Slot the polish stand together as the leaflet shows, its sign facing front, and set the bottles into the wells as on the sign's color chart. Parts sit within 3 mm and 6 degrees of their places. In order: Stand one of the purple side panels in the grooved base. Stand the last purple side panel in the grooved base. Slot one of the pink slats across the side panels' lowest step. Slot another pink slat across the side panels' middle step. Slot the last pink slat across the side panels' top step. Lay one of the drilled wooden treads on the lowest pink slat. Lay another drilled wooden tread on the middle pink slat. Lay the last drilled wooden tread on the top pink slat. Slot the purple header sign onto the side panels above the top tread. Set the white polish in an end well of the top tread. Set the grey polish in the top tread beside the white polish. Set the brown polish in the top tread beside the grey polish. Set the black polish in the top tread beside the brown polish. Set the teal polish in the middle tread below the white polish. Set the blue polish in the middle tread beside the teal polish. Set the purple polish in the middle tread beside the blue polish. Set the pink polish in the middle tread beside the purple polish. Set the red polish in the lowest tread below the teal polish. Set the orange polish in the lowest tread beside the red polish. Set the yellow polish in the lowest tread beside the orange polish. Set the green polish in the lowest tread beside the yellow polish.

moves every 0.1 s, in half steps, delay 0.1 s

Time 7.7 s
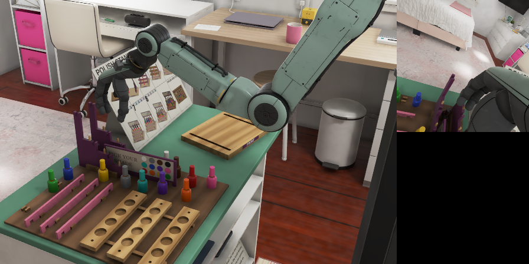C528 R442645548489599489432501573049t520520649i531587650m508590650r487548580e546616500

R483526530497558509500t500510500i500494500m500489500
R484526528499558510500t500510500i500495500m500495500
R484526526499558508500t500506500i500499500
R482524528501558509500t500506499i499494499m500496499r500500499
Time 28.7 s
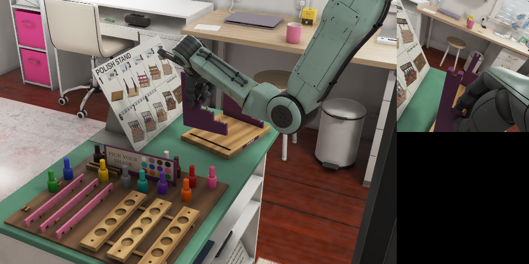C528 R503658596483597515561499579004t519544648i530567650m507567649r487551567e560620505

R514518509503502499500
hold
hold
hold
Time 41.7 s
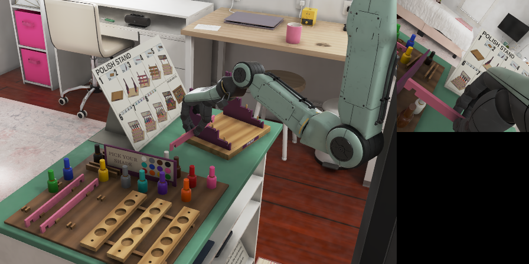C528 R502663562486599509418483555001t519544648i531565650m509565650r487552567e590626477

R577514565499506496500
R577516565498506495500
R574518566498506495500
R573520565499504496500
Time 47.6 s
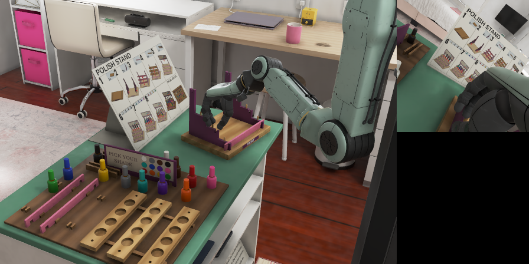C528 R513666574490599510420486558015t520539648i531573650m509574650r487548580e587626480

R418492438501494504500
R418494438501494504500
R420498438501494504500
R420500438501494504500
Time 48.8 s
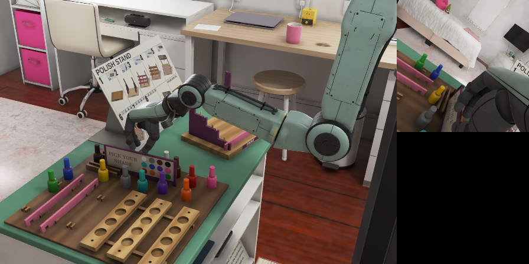C528 R461665534483598512415480549015t520539648i531573650m509574650r487548580e577626485

R420518438501496504500
R421520441501494504500
R421524441499494504500
R423528441499496504500
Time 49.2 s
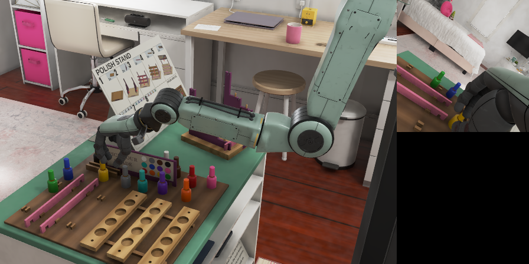C528 R442668520480597512414477545015t520539648i531573650m509574650r487548580e566624486

R428530445501496504500
R435530450501496504500
R446532460499496504500
R460532469499496502500
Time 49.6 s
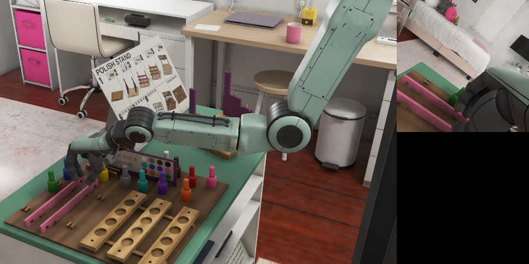C528 R426674508478597512413475543015t520539648i531573650m509574650r487548580e552620485

R474530483
R486526491
R494516498499500502500
hold
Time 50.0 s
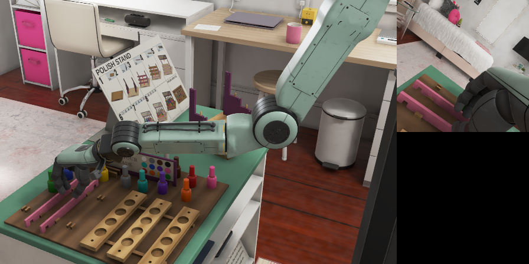C528 R419680503477597511412475541015t520539648i531573650m509574650r487548580e545617484

hold
hold
R500514500
R500526500
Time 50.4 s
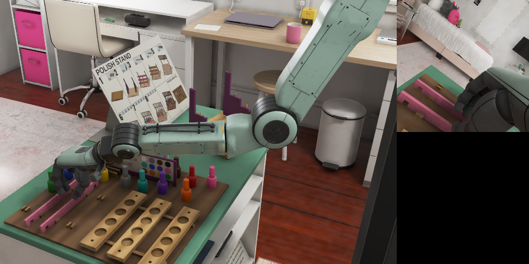C528 R419681503477597511413474541015t520539648i531573650m509574650r487548580e545617484

R500532500
R499530502
R500524500
R502518501
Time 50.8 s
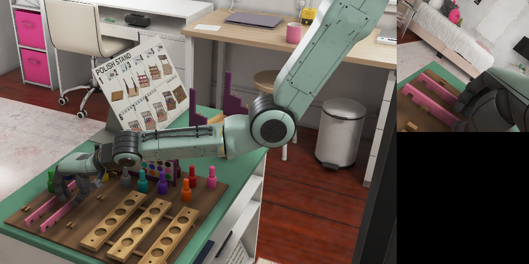C528 R419687503477597511413474541015t520539648i531573650m509574650r487548580e543617484

hold
R500504500
hold
Rt500502500i500497500m500497500
Rt500504500i500496500m500495500
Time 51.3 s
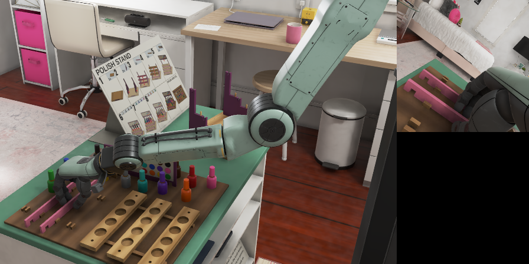C528 R419689503477597511413474541015t520539648i531573650m509574650r487548580e543616484

Ri500496500
Rt500504500i500496500m500495500
R501504498t500503500i500496500m500495500
Rt500503500i500495500m500495500
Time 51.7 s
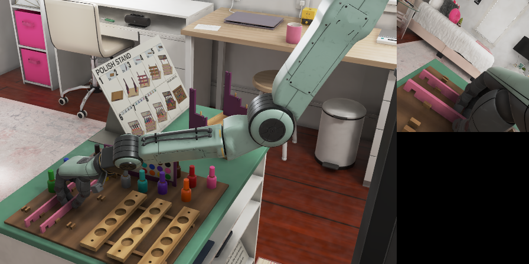C528 R419689503477597511413474541005t520543648i531568650m509568650r487548580e543616484

Rt500499500i500495500m499500500
Rt500501500i499499500m499498499
Rt501507498i499498499m499496498r500500498
Rt501512497i498496498m500494498r500500496
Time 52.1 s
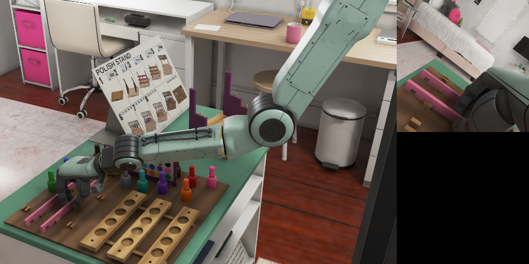C528 R419689503477597511413474541004t520543649i531566650m508566650r487548580e543616484

R500496500t501513496i499495498m500494498
R500486500t501513496i499494498m500493497r500500496
R500476500r500500497
R505468504r500500497
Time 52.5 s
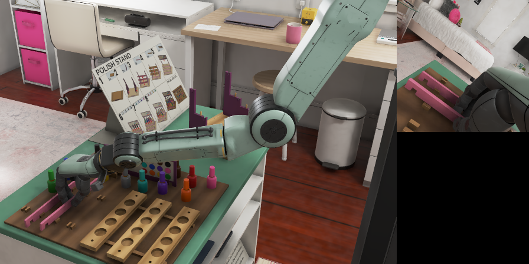C528 R420686503477597511413474541001t520545648i531565650m509565650r487548574e544617484

R516460508501502498500r500501497
R530458511501506498500
R545456516501508496500r500501497
R560454523504508495500
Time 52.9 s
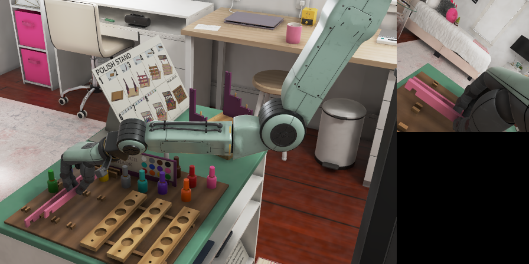C528 R426676505478597512414475544001t520545648i531565650m509565650r487549571e552620484

R570452529502510494500r500501497
R579454536502510494500
R580458545502508494500
R580464551499508496500r500502499
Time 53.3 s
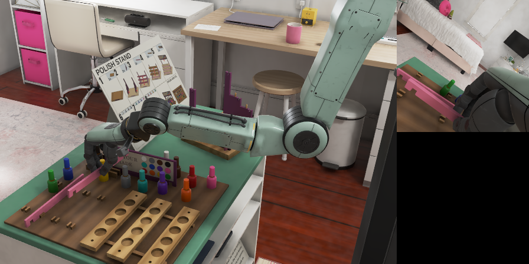C528 R441666512482597515416477549001t520545648i531565650m509565650r487550568e563623484

R577470559499508496500
R574478568499506496500
R571484576
R570490579499502497500
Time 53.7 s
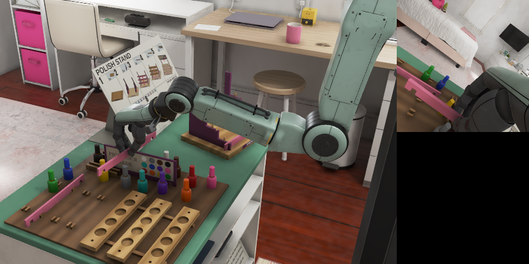C528 R458659525485598514418479553001t520545648i531565650m509565650r487552567e575625484

R565494582497502497500
R562498583
R562500583499500497500
R564502584499500497500
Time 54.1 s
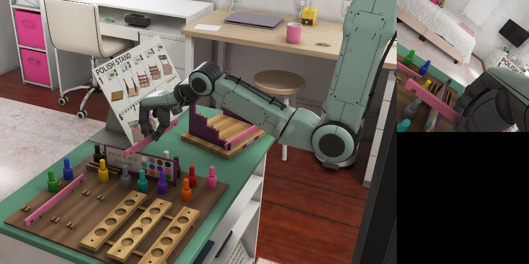C528 R473658544486598512418482554001t520545648i531565650m509565650r487552567e582626484

R567502582498502499500
R567504581498504499500
R570504577499504497500
R574506574498504495500
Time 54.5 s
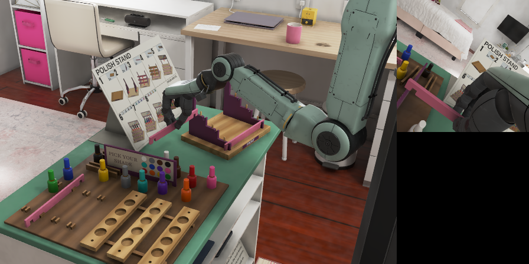C528 R488658562486599510418483555001t520545648i531565650m509565650r487552567e583626484

R574506574
R574508572499504497500
R575510571499506497500
R575512571498506495500
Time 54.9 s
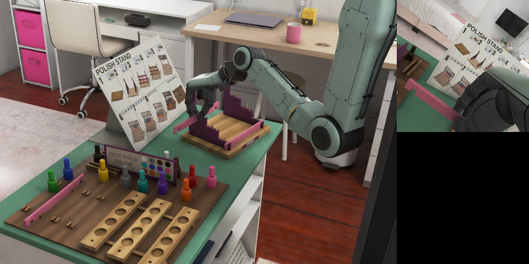C528 R505659578488599508419485557001t520545648i531565650m509565650r487552567e583626487

R575512571
R575516571499504497500
R570518567499506497500
R563520558499504496500
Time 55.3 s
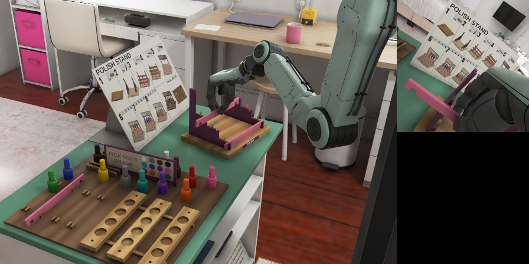C528 R522662594490599507421488560001t520545648i531565650m509565650r487552567e582625494

R551520547499502496500
R540522537499502497500
R529524527
R517526517501502498500
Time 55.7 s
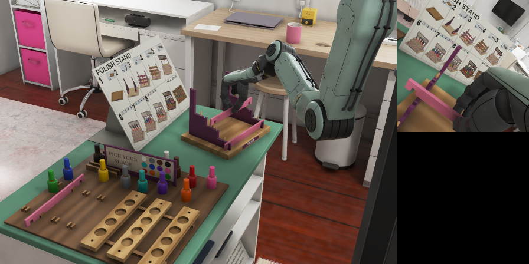C528 R533667604491599506422490562001t520545648i531565650m509565650r487552567e582624502

R507520509
hold
hold
hold
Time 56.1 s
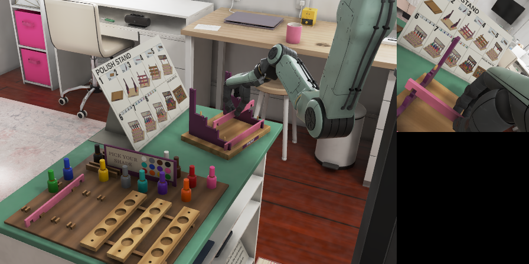C528 R534669605492599506422490562001t520545648i531565650m509565650r487552567e582624503

hold
R500508500501500498500
R497516501503500497500
R497518501
R498516499
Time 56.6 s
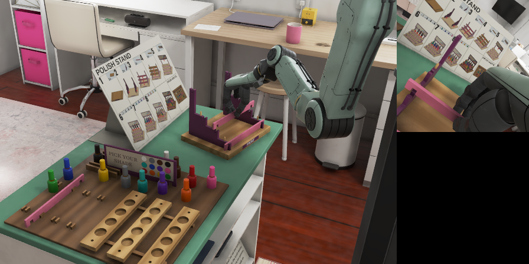C528 R534671606493600507422490562001t520545648i531565650m509565650r487552567e582624503

R500514500
R500514500
R500514500
R500514500
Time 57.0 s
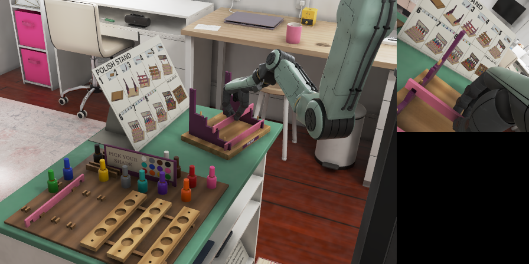C528 R534674606493600508422490562001t520545648i531565650m509565650r487552567e582624502

R500512500
R500510500
R500508500
hold
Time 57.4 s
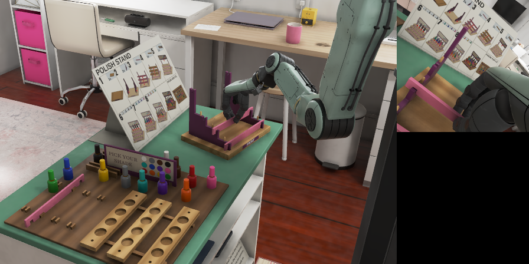C528 R534676606493599508422490562001t520545649i531565650m509565650r487552567e582624502

hold
hold
R500506500
R500510500
R500510500
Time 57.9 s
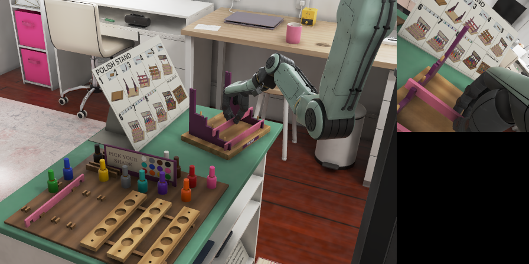C528 R534677606493599508422490562001t520545649i531565650m509565650r487552567e582624502

R500506500t500510497i499496498m499495498
Rt500503499i500499499m500498499
R500504500t500499500i500501500m500501500
hold
Rt500499500i500501500m500501500
Rt500499500i500501500m500501500
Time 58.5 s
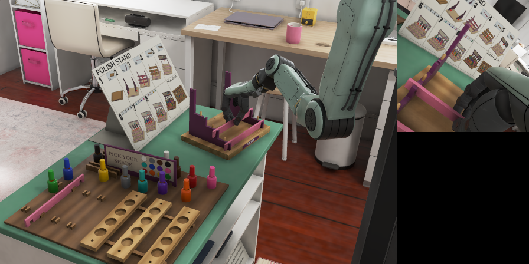C528 R534678606493599508422490562005t519543649i531567650m509567650r487552567e582624502

Rt500497500i500503500m500503500
Rt500496500i500504500m500504500
Rt500498500i500504500m500504500r500499502
Rm500503500r500497507
R500500500i500502500r500497508
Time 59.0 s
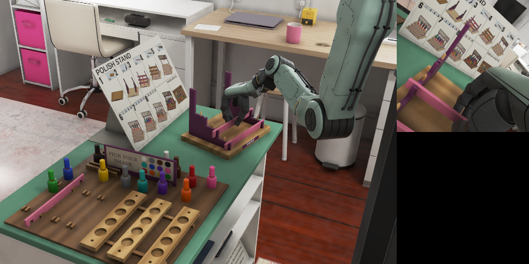C528 R534678606493599508422490562012t519539649i531570650m509570650r487552568e582624502

R500488500i500502500m500502500r500498508
R499474497r500499505
R498468495t500499500r500500504
R493470491500498500500r500500502
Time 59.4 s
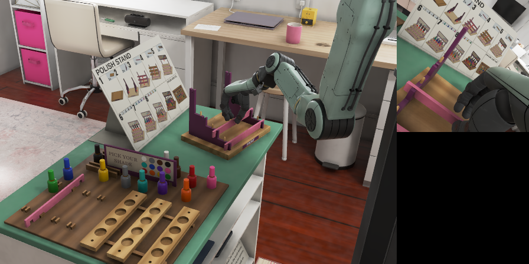C528 R534674605493599508422490562014t519540649i531573650m509573650r487548578e582624502

R479470480499498502500
R465472467499498502500
R451474451501496503500
R442476442501496503500
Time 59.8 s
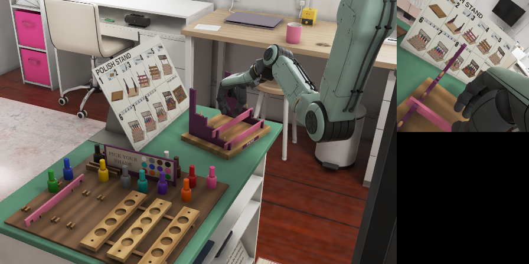C528 R530667601493599508422489561015t519539649i531573650m509573650r487548579e582624499

R434480435501496503500
R427484430501496504500
R425488429501496504500
R422490431502494505500
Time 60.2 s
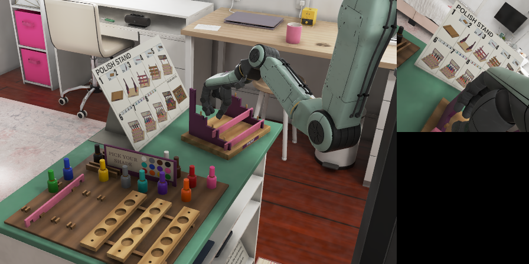C528 R515662587491599509420487559015t519539649i531573650m509573650r487548579e582626491

R420494432502494505500
R419498434501496504500
R419504436501494504500
R416506437
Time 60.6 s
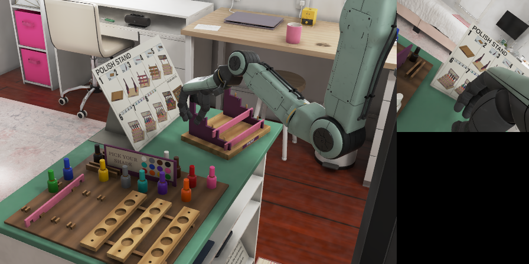C528 R495660570488599510418484555015t519539649i531573650m509573650r487548579e583626486

R418508438501496504500
R418510438501494504500
R419510436501494504500
R418510438501496504500
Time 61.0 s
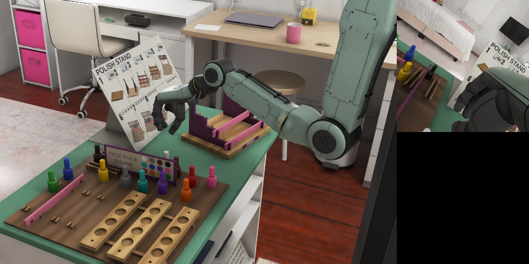C528 R478662557486598511417482552015t519539649i531573650m509573650r487548579e580626486

R418510438501496504500
R419512436501494503500
R419512436501494504500
R419512436499494504500
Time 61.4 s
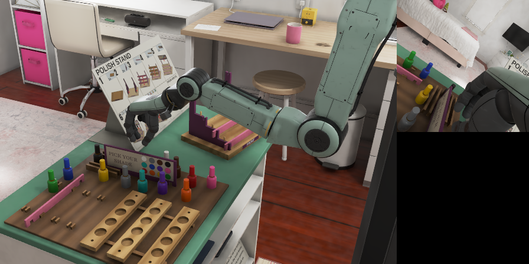C528 R459663543483598512415480549015t519539649i531573650m509573650r487548579e574625488

R418510438501496504500
R417510439501496504500
R415514439501494504500
R415516441
